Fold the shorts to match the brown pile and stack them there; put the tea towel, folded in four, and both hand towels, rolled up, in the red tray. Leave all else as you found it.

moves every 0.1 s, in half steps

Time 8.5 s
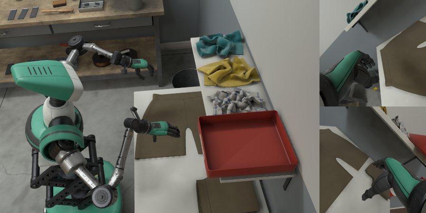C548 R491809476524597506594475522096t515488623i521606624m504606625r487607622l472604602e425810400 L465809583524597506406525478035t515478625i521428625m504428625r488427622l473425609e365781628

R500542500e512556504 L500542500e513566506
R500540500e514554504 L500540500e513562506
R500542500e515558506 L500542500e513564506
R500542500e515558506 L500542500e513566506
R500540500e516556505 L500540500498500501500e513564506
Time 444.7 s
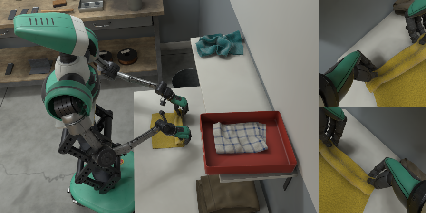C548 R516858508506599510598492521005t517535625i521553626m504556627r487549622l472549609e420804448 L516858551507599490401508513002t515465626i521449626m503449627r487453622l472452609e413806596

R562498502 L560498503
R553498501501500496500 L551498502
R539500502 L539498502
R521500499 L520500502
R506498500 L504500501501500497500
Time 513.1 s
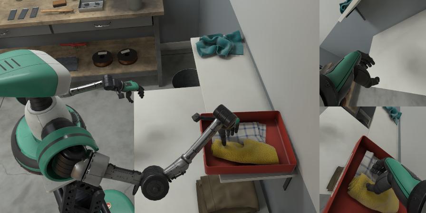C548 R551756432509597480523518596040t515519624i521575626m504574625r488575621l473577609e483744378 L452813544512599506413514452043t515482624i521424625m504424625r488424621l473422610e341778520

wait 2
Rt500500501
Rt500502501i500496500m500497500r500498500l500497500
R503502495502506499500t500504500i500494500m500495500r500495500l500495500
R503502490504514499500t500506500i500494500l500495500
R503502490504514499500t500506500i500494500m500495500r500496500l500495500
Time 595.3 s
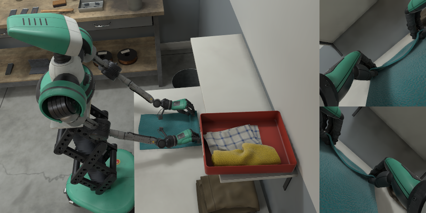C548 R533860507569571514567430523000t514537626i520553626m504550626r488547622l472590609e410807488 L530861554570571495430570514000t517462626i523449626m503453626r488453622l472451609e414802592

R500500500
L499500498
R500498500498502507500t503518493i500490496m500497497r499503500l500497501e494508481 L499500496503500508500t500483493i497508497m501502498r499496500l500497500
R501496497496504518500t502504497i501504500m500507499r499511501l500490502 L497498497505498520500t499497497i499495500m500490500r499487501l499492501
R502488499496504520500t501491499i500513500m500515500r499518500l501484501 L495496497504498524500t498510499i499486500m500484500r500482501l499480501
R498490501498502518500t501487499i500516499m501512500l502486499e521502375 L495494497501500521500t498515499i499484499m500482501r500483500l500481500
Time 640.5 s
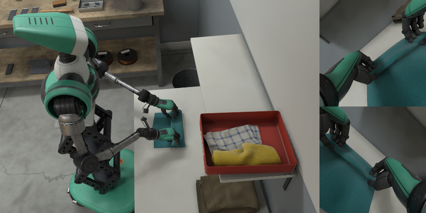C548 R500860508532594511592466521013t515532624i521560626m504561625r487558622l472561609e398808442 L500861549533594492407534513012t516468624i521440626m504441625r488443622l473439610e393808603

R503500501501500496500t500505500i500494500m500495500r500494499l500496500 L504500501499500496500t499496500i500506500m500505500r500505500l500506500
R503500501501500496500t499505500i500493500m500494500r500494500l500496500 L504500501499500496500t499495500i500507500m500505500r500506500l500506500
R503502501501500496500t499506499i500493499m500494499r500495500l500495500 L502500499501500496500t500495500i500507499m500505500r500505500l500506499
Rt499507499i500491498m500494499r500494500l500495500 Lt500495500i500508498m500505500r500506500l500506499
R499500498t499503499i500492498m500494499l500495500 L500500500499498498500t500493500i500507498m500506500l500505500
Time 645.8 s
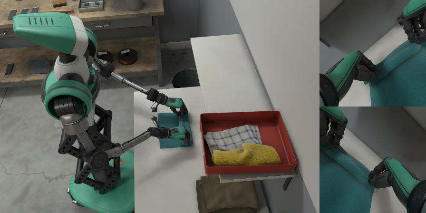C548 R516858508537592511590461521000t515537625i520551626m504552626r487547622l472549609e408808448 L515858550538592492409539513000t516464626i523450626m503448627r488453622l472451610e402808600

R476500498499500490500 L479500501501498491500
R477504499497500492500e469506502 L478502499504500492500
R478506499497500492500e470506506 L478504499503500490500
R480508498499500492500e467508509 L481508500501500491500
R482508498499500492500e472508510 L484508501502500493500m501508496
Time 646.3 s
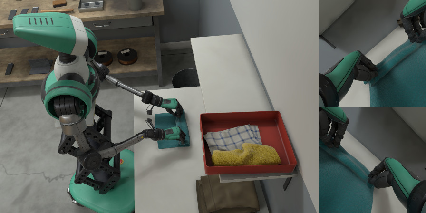C548 R511858508545589511586454521000t515537625i520551626m504552627r487547622l472549609e400810449 L509859550546588494413547513000t516464626i523450626m503448627r488453622l472451610e394810597

R487506498 L487508500
R493504498 L492506501499500498500
hold
hold
R499504498
hold
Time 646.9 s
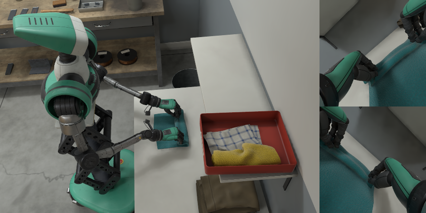C548 R509859508547587510585452521000t515537625i520551626m504552627r487547622l472549609e398810449 L508859550548587494414549514000t516464626i523450626m503448627r488453622l472451610e391811596

R499500498499502504500t501509496i500496498m500500498r500506501l498506501 L499502498500500506500t500488496i498502499m500501498r499494501l499494501
R500498500499502511500t500495499i501511501m500510499r499516501l498516502 L501498497500500513500t499504499i499487502m500489500r499484501l498484501
R502496499499500517500t500485499i501518500m500516499r499523500l500523501 L502496499499500517500t499515499i500480501m500478501r499477500l499478500
R504492499500500519500t500482500i500521499m500520500r500516499 L504494501498500520500t500517499i499478499m501482499r500484499
R506488498499500522500t500486500i500517498m500513499r501508499l502509499 L506488500499500522500t500519499i499484497m501488498r501493499l501491499
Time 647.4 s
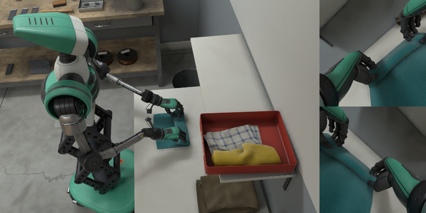C548 R509858508538592510590461521026t515526624i521567626m504567626r486567622l471570611e403809445 L508859549538592493409539513025t515472624i522434627m504430627r487432622l471431610e396809601

R506486500499500523500t500494500i500507499m500506500r501506499l502506499 L506484500499500523500t500514499i499492498r501494499l502493499
R511482501498500526500t500499500i500501500l501504499 L508482499498502526500t500510499i500498500e548476524
R513480500499500528500r500504500 L513480500499502528500
R517480501498498530500 L517480501500502530500t500498501l500499500
R519480500496498533500 L519480500500502532500t500495501
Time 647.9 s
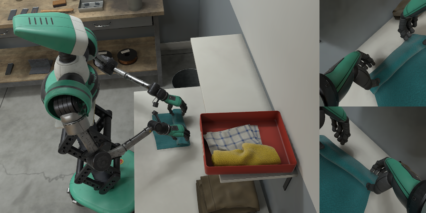C548 R511854508514599508596484522038t515520624i521573625m504573625r487574621l472576609e416804443 L509855550515599493402516514044t515486623i521426626m504426625r487426621l473424609e409803605

R523480501496498533500 L523480501501502534500t500494501
R526484502498498532500 L525484500501504534500
R527490504498498530500 L525490498500504532500
R525494504497498528500 L525494498501502527500
R520498502498498524500 L520498497501502523500
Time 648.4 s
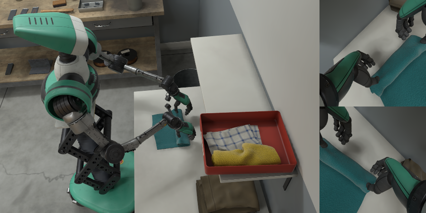C548 R516851509485599505596513524038t515520624i521573625m504573625r487574622l472576609e431798449 L515852550485599493402487516039t515480624i521427626m504426625r487426621l472424609e425797600

R515500501498500520500 L515500499502502518500
L506500500501502510500
R503498501499500503500
L498498501500500500500
hold
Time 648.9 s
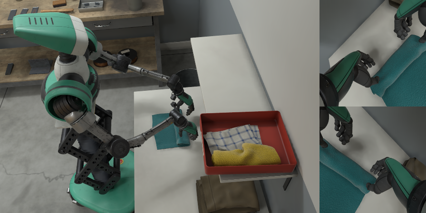C548 R518851509476597504594522525038t515520624i521573625m504573625r487574622l472576609e436796453 L516852550477597494404478517038t515480624i521427626m504426625r487426621l472424609e430794597

hold
R502504499 L499504498501500502500
R504508499499500503500 L497508499
R506514500499500504500 L495512497499500504500
R506516500499500504500 L494516500500500506500
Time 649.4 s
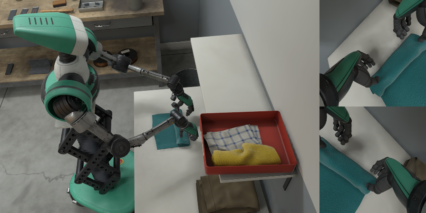C548 R518852509475597503594524525038t515520624i521573625m504573625r487574622l472576609e437795454 L516853550475597494404477517038t515480624i521427626m504426625r487426621l472424609e430794596

R504518501499498504500 L494518500502500506500
R504518501499498504500 L494518500501500504500
R503520501499500504500 L496518499
R503518501 L496520499501500502500
R500518500 L496520499
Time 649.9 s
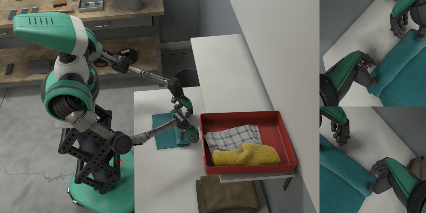C548 R519858509471596503593528525038t515520624i521573625m504573625r487574622l472576609e439795458 L514858550471596495405472517038t515480624i521427626m504426625r487426621l472424609e430794594

R499518498498500501500 L497518499501500502500
R500516500 L497516499
R502512499501500502500 L500512500
R500508500
R500502500500500500500
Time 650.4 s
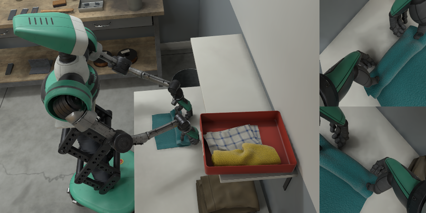C548 R520861509469595502592529525038t515520624i521573625m504573625r487574622l472576609e439794460 L514862550470595495406471516038t515480624i521427626m504426625r487426621l472424609e430794593

hold
hold
R496502499t500505500i500496500m500495500r500495500l500495500 L496502501501502502500t500496500i500505500m500504500r500505500l500505500
R493502498499500503500 L494502500
R493502498499500504500i500496500m500495500r500495500l500495500 L494500500499500504500t499496500i500506500m500504500l500505500
R494500500499500504500t500504500i500496500m500495500r500495500l500495500 L494500502500500506500t499497500i500506500m500504500r500505500l500505500
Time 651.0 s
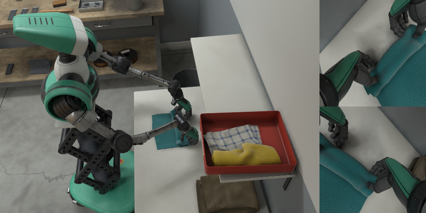C548 R519862509468595502592530525030t515524624i521570625m504569625r487569622l472571609e439794459 L513862550469595496406470517031t515476624i521431626m504430625r488431621l472428609e430794593

R494500500499500504500i500496500m500495500r500495500l500495500 L494500502t500497500i500506500m500504500l500505500
R493500498t500503500i500496500m500495500r500495500l500495500 L494498500501500502500t500497500i500506499m500504500r500504500l500505500
R493498498501500497500t500504500i500495500m500495500r500495500l500495500 L492498503501500497500t500497500i500506499m500504500r500505500l500505500
R492498496501500491500t500504500i500495500m500495500r500495500l500495500 L492496503499500492500t499497500i500506500m500504500l500505500
R490496497503500484500t500505500i500495500m500494500r500495500l500494500 L491496503497498484500t499497500m500504500r500505500l500505500
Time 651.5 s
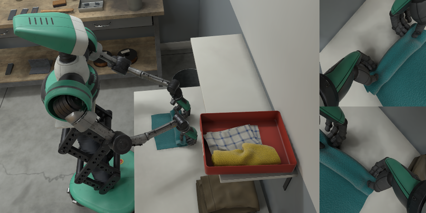C548 R517861508469595502592530525019t515528624i521564625m504561626r487561622l472563609e438796458 L511861550469595496406470517018t516471624i521440625m504436625r487438621l472437609e429795594

R490496497504502480500t500505500i500495500m500494500r500495500l500494500e468516462 L491494503497496478500t499496500i500505500m500504500r500505500l500505500
R490496497506502475500t499505500i500495500m500494499r500495500l500494500 L491496503496496476500i500506499m500504500r500505500l500505500
R490496497506502473500t499506500i500495500m500493499r500495500l501494500 L492496503495498474500t499496500i500506499m500504500r500505500l500506500e462514532
R493498498505502477500t499507500i500494500m500493500r500495500l501494500 L494496502496498476500t499496500i500506500m500504500r500505500l500506500
R496498499504502482500t499507499i500494499m500494499r500494500l500494500 L496498501497498480500t499495500i500506500m500504500r500505500l500506500
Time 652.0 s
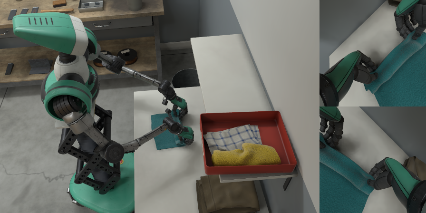C548 R516860508490599507597509524009t516532625i521558626m503555626r487554622l472554609e428800449 L510860550490599492402492515009t516467625i522445626m504442625r487445622l472445609e419800602

R497500499503502484500t499504499i500493500m501492499r500494500l500495500 L499498503497498484500t499494500i499507499m500505500r500505500l501506500
R497500499502500489500i500493499r500495500 L499498503499500490500t499493500i499508498m500505500r500505500
R497500499503500495500i500492498m501497498 L498500501498500494500t499496499m500505500r500505500
Rt500510498i499494498m500496498 L500500500499500498500i500505499m500506500
Rt500516496i499494498m500495497 Lm500506499
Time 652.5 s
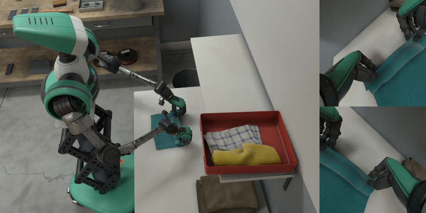C548 R515859508498600509597500523006t515530626i521551626m504551626r487548622l472549610e425801447 L510860550499600490401500515005t516467626i522447626m504447626r487452622l473451609e415801604

Rt501522494i499492497m500493497 Lt500494499
Rt501523493i499491496 Lt500487497i499506498m500502498
R502502499499500498500 Lt501482495i499509497m500503498
R506498498501500496500m501492496 L504498501499500498500t501478493i498511496m500504497
R510496499501500496500 L513496502498500494500
R516494499502502493500 L522494501499500492500
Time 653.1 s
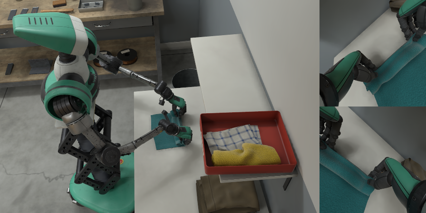C548 R516859508499600510597498523004t515532626i521550626m503551627r487548622l472549609e425801447 L511859550500599490401502515003t515466626i521449626m504448626r487453622l473451609e415801604

R523494499501502491500 L526494502499498492500
R525494500500500494500 L528494503500498494500
R525496500501500496500 L530496502
R523498501501500496500 L530498502499500496500
R523498501 L530498502501500496500
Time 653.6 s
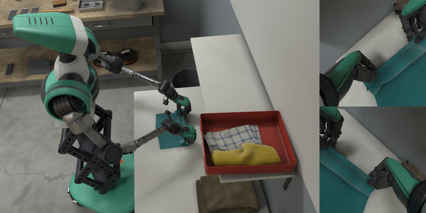C548 R522858508504599511597493523004t515532626i521550626m503551627r487548622l472549609e427800449 L519858551505599489401507514003t515466625i520449626m504448626r487453622l473451609e419800601

R523496501501500496500 L530498502501500496500
R523498501500500494500 L530498500501500496500
R519500500 L523498501501500496500
R513498500501500496500 L516498503501500496500
R504494501501500496500 L507494502501500496500
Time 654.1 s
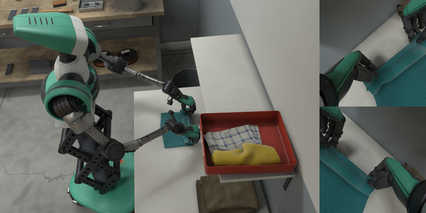C548 R528857509508599511597490523004t515532626i521550626m503551627r487548622l472549609e430800451 L526858551509599490402510514003t515466625i520449626m504448626r487453622l473451609e423798598

R497490499500502494500 L498488501500498494500
R491484499499502490500 L490486501501498489500
R485484499498500488500 L485482501502500487500
R480484498499500485500 L481484500503500484500
R478486499499500484500 L479486501503498484500
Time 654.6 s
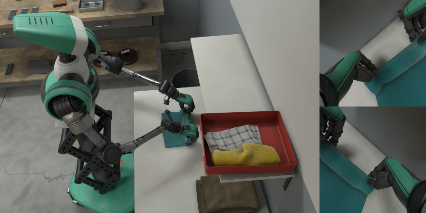C548 R526854509517598510596481522004t515532626i521551626m503551627r487548622l472549609e425802449 L524854551519598491403520514003t515466625i520449626m504447626r487453622l473451609e418801600

R477492499499500484500 L477492499503498484500
R477496499499500484500 L477496499503500484500
R475498500499500484500 L477498499501500485500
R475498500499500484500 L475500500501500485500e464514506
R474500498499500484500e462512494 L475500500503500484500e461514505
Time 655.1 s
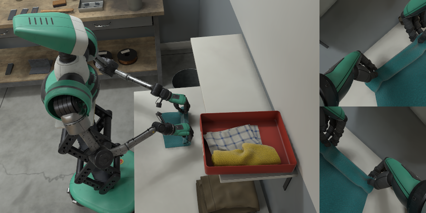C548 R521852508531595509592468522004t515532626i521551626m503551627r487548622l472549609e414806447 L518852551531595493406532514002t515465625i520449626m504447626r487453622l473451609e408805602

R474502498497500486500 L475502500503500484500e461514498
R474502498497500486500 L475502500502498487500e461514496
R475504500500500487500 L475504500502500489500
R477508499500500487500 L477508499502500489500
R477508499498500488500 L477510499502500487500
